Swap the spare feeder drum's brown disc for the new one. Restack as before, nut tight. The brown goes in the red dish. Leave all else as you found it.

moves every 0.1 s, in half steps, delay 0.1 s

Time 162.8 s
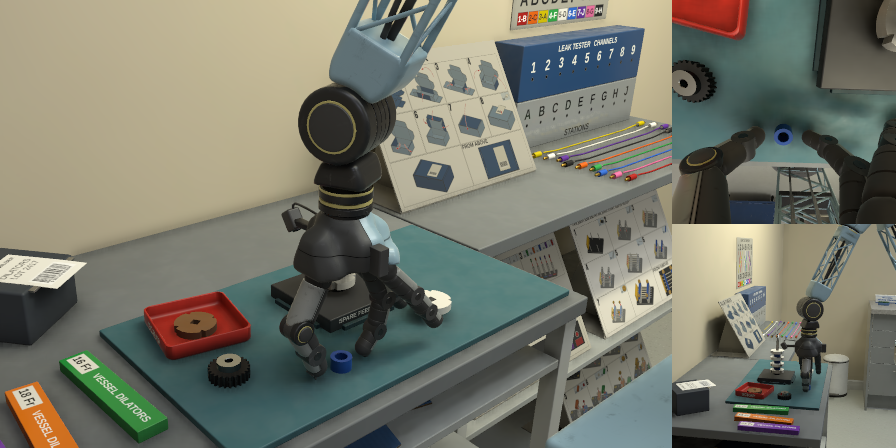C522 R506619436500600500577500564042t500466675i530625657m500531678r470624657e559450410

Rt500511500m500489500
Rt500511500m500490500
Rt500504499i500499501m500494498r500499501
Rt500506498i500495504m500489496r500493506
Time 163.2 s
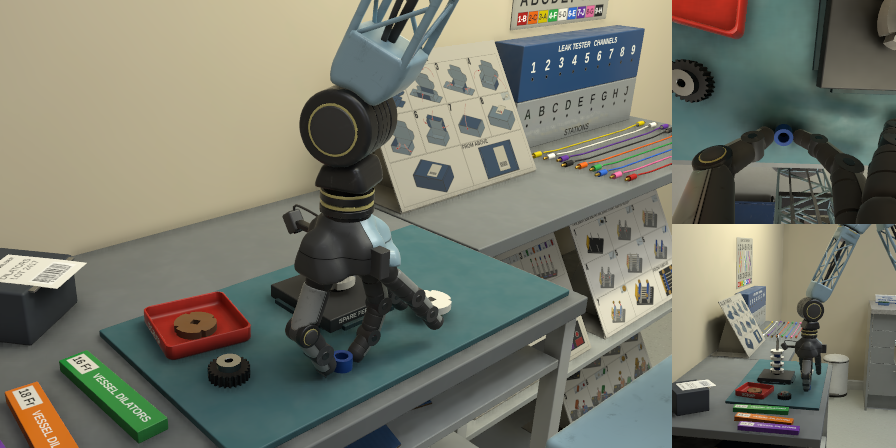C522 R506619436500600500577500564022t500476676i530625657m500522678r470624657e559450410

Rt500509496i500491507m500483493
R500498502i500492507m500484494r500492506
R500482504t500511496i500492506m500484494r500492506
R499460510i500492506r500492506
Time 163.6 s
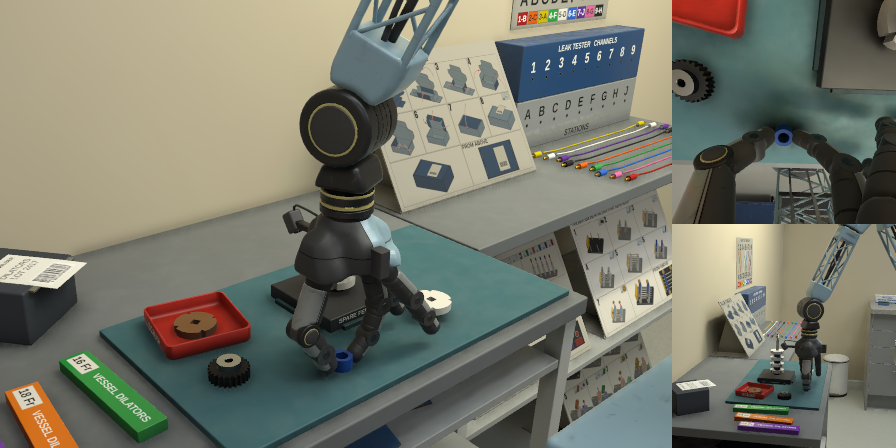C522 R506619436500600500577500564020t500477675i530617664m500520677r470616664e560450409

R500436526i500492505r500492505
R498422542i500492505r500492505
R497416556i500492505r500492505
R496414562i500492505r500492505
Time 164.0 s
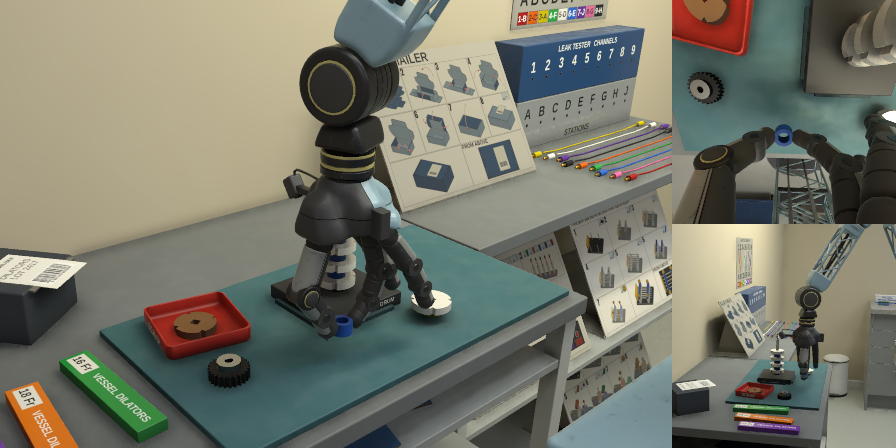C522 R506607441500600500577500564020t500477675i530608670m500520677r470607670e567446406

R498416566
R498418570
R495422572
R495424574
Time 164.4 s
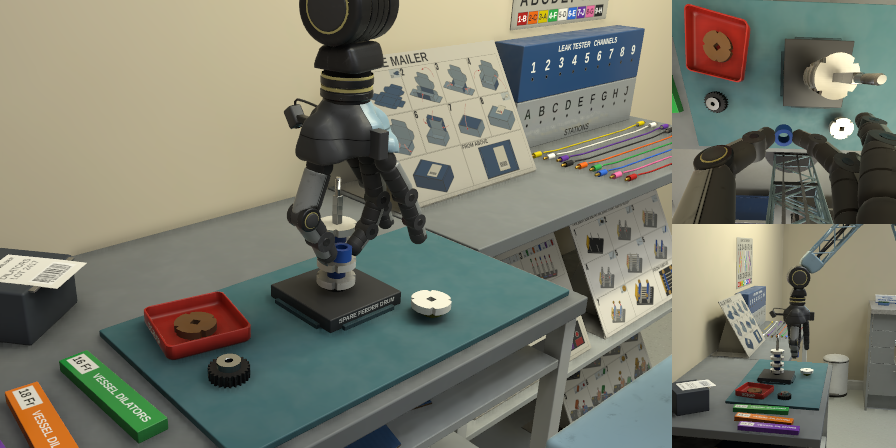C522 R505590455500600500577500564020t500477675i530600674m500520677r470600674e574443403

R498428570
R498436566
R497450558
R495468550
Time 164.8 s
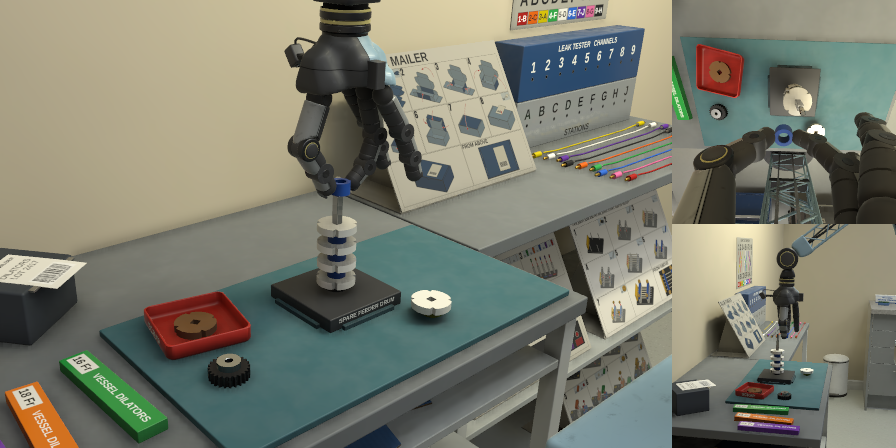C522 R504573471500600500577500564020t500477675i530600675m500520677r470600675e577443405

R499488536
R500502522
R499508508
R498506502
